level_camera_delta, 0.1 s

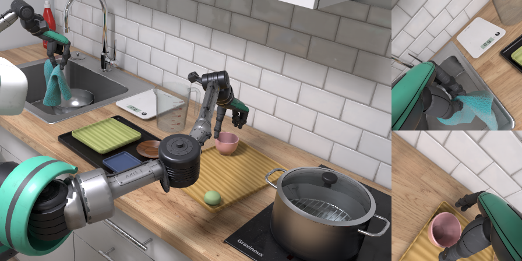R 159 687 1273, 1 100 0, 68 0 73, 91, tips 15 -6 125, 24 100 126, 6 100 125, -10 40 66, -21 39 59. L -408 597 1467, 0 100 0, -74 -1 -67, 2, tips 9 -34 124, 23 -49 125, 5 -54 125, -10 -43 56, -22 -42 51. Base. Camera 779, 4 48 88, 100 -8 0

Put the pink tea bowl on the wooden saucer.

R500500500500500500499t500500500i500500500m500500500r500500500l500500500 L500500500500500500498t508476492i497509496m500512494r500500500l500500501 B500500500
